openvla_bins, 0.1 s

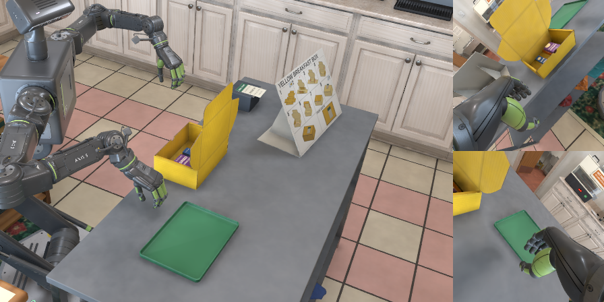R -227 140 1512, -8 81 58, 99 13 -5, 26, tips 15 26 125, 21 67 125, 4 67 125, -12 68 121, -27 70 109. L -228 -266 1985, -9 82 57, -75 -43 49, 52, tips 15 -13 124, 21 -80 126, 4 -80 125, -12 -81 121, -27 -83 110. Base. Camera 1946, 8 -81 -58

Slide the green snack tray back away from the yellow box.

130 136 119 127 140 136 69 128 128 128 128 128 128 128 128 128 128 128 128 128 128 128 128 128 128 128 128 128 138 128 128 128 128 128 128 128 128 128 128 128 128 128 128 128 128 128 128
